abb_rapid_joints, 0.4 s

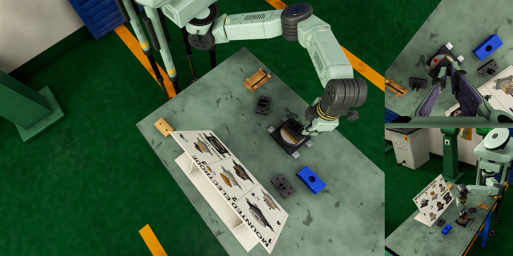R joints -36 109 75 74 75 109 -84, 790 -33 153, 0 0 -100, 66 -75 0, 8. Torso joints 590. Base. Camera 808 -444 949, -34 15 -93, 65 75 -12
MoveAbsJ [-36.0,108.9,75.2,73.6,75.0,108.9,-84.2], vmax, fine, tool0;
g_MoveTo 8.4;
Set_torso [589.7];
Set_base [0.0,0.0,0.0];

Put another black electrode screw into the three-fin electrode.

MoveAbsJ [-37.0,106.8,76.3,76.6,76.1,106.7,-85.2], vmax, fine, tool0;
g_MoveTo 0.2;
Set_base [-0.1,-0.1,0.0];
